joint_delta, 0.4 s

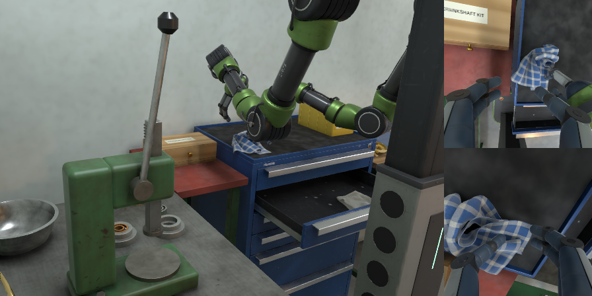R joints -18 13 93 8 -67 168, 584 -46 1006, 0 0 -100, -88 -48 0, 40, tips 0 -29 145, 12 28 147, -12 28 146. L joints -4 20 99 48 -99 108, 604 82 1113, 18 -14 -97, 0 -99 14, 55, tips 0 37 145, 12 -35 147, -12 -36 146. Torso joints 785. Base. Camera -625 909 1489, 80 -51 -33, -52 -85 6

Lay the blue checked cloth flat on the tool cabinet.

R498498482500520499499t500500499i500500500m500500500 L500500500500500500501t500500500i500499500m500500500 B500500500
